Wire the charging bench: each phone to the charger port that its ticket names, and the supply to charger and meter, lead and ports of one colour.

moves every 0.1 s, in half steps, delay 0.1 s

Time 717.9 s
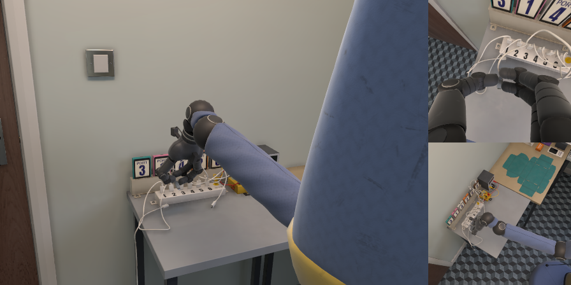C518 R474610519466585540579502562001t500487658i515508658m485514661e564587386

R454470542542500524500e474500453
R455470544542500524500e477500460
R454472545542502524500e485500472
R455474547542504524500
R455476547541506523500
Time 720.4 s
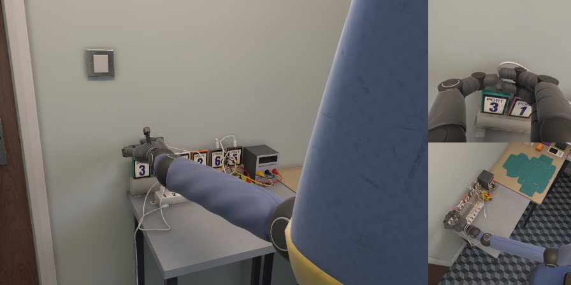C518 R444600556459518590590492543001t500487658i515508658m485514661e545578390

R499498496481498504500
R500500497483498504500
hold
R499496496496500501500
hold
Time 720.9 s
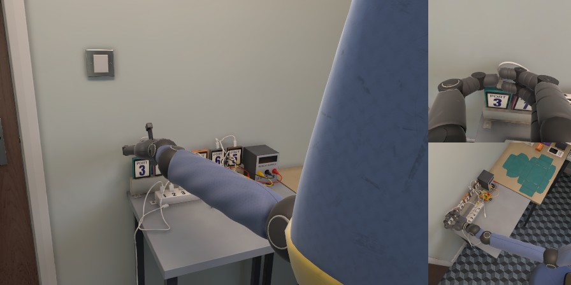C518 R444601556458527587590500544001t500487658i515508658m485514661e544578390

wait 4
R498496497
hold
hold
R499498498
hold
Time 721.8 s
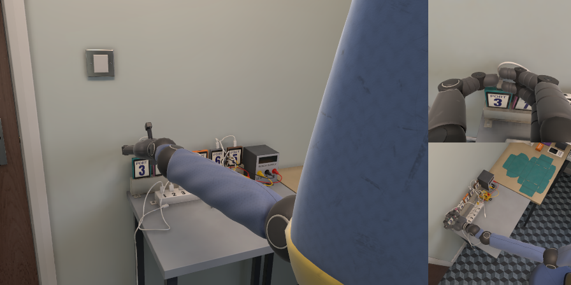C518 R444600556458527586590500544001t500487658i515508658m485514661e544578390

R500500497
R499500496
R499502496
R500496497
hold
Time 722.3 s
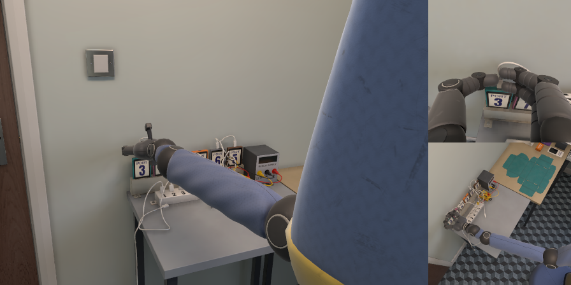C518 R444601556458527587590500544001t500487658i515508658m485514661e544578390

hold
hold
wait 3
R499500498
R500506497
R500512497
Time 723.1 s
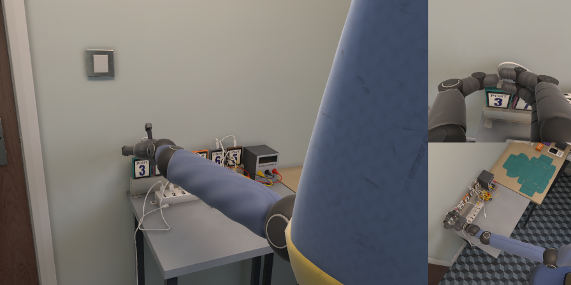C518 R444601556458527587590500544001t500487658i515508658m485514661e544578390

R500514497
hold
hold
R500506497
R500508497
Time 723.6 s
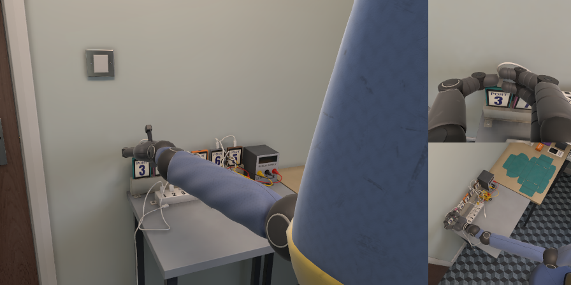C518 R444603556458527587590500544001t500487658i515507658m485515661e544578390

hold
hold
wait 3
R500502497
R500498497i500496498m500489495
Rt500505496i500500499m500493496
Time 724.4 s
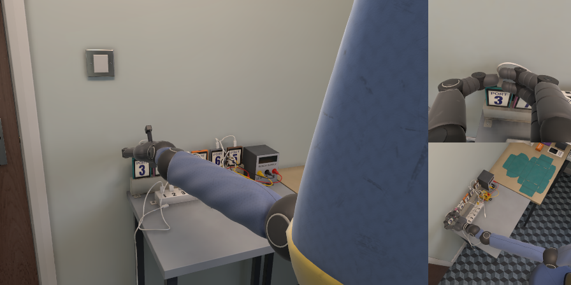C518 R444603556458527586590500544001t500487658i515507658m485515661e543578390

Rt500497499i500507501m500500498
Rt500492501i500511502m500504499
Rt500491501i500512502m500506499
Ri500507501
Rt500497500m500503500
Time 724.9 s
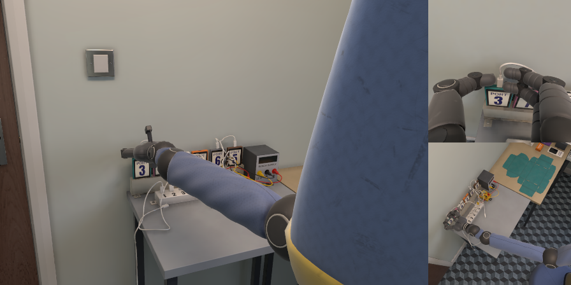C518 R444603556458527586590500544018t500479658i515519660m485520660e544578390

hold
hold
R501496494
R501494494t500501500
R503492493
R505492489
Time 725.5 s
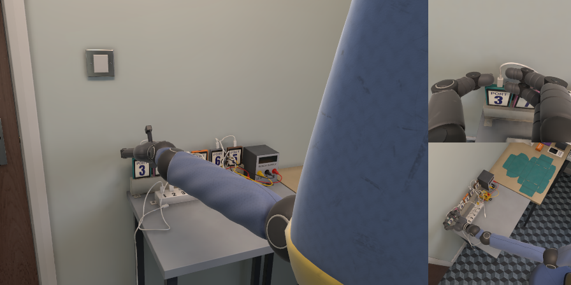C518 R444603556458527586590500544018t500479658i515519660m485520660e544578389

R506492484
R509490481
R509486479e514508492
R511486477e522512497
R508490484
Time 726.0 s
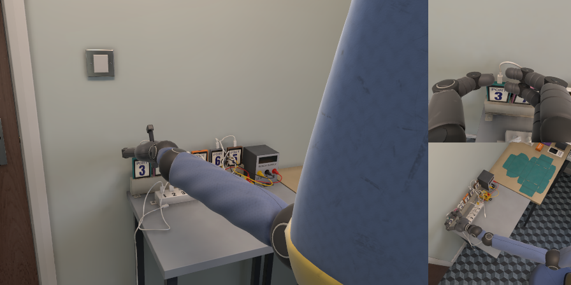C518 R446601551458527586590500544018t500479658i515519660m485520660e547580386

R504496492
hold
hold
hold
hold
R503496493
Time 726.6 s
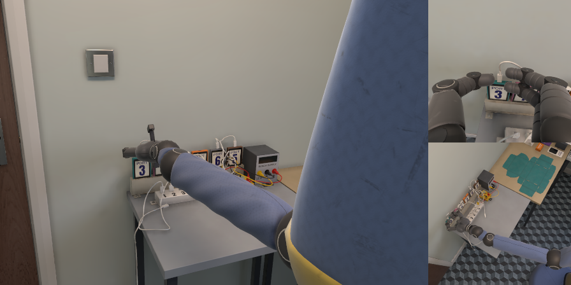C518 R447601551458527586590500544018t500479658i515519660m485520660e548581385

R505496487
R511494475e525510497
R518494463496498501500e544518496
R526494450481492508500e548522481
R531490444464484518500e540520474
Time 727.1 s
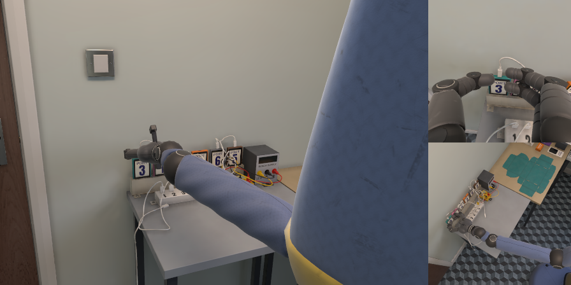C518 R450600543455531584589504546018t500479658i515519660m485520660e555584382

R534490441448482520500e545516495
R536492447436482516500e520504510
R544496459427490508500e494492533
R553500467423500498500e452476539
R569506480424512486500e432464549
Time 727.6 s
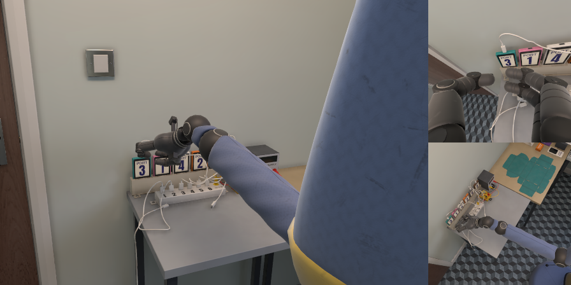C518 R461600530444564553583540540018t500479658i515519660m485520660e558585383

R578512489424522476500e437460567
R586514497429530469500
R592516501434536463500
R597524505443538462500
R599532505453538465500
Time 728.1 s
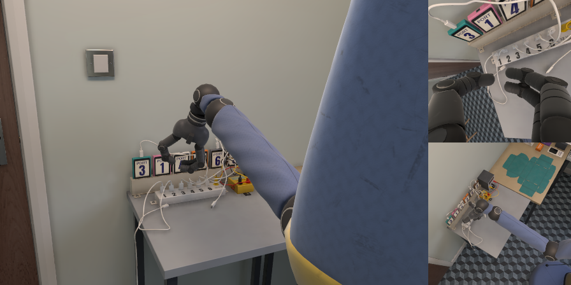C518 R484607529474595517596528492018t500479658i515520660m485520660e555578403

R597542502464534469500
R592548501476530473500
R576558500487524478500
R558562498493520483500
R533560498496516488500
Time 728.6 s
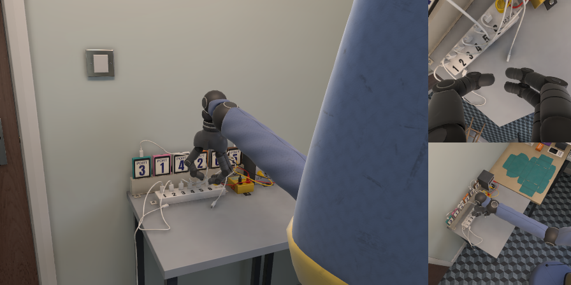C518 R505621529496600501593504464018t500479658i515520660m485520660e569578415

R516556498499512491500
R503544498
R500528497502502499500
R500514497
hold
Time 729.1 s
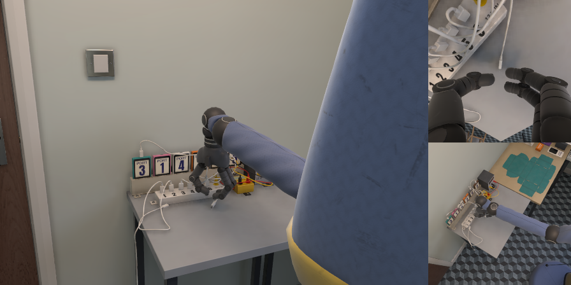C518 R507632529500600500591500459018t500479658i515520660m485520660e571579415

hold
hold
hold
R502502503500502500500
R505510507500504500500
R510522510500506500500
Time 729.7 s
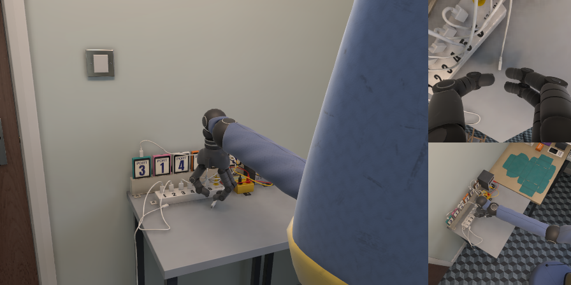C518 R508634531500600500590500457018t500479658i515520660m485520660e571578416

R510530510
R507530507500504500500
R505530504500504500500
R503524500500504500500
R500516497
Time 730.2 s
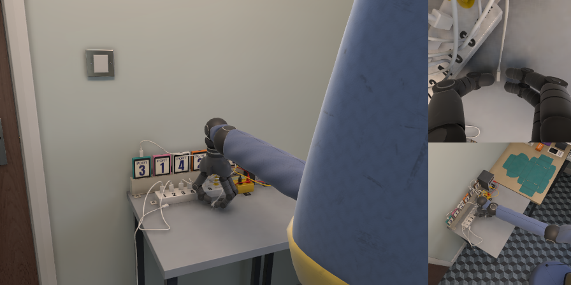C518 R510642533500600499589500454018t500479658i515520660m485520660e570578417

R505506494
R513500491
R515494490
R511492492
R510492493
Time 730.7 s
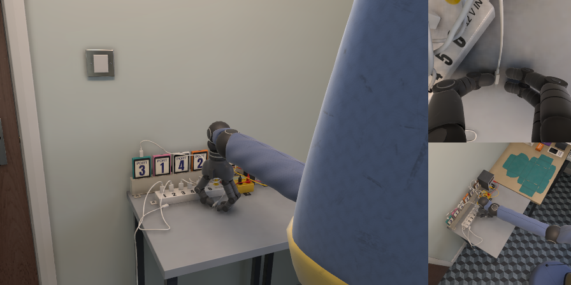C518 R512643531500600500589500454018t500479658i515520660m485520660e572579415

R510492493
R511492492
R511494492
R510496493
R510498493
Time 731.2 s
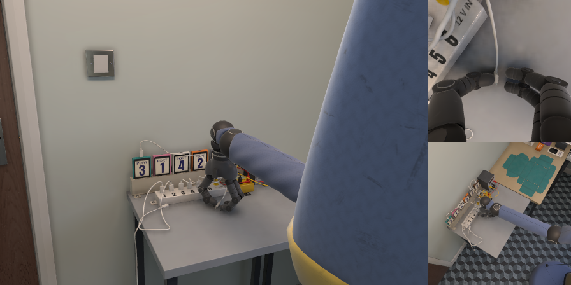C518 R515642530500600500589500454018t500479658i515520660m485520660e574580413

R510498493
R508496494
R502488496
R497482502
R496482518
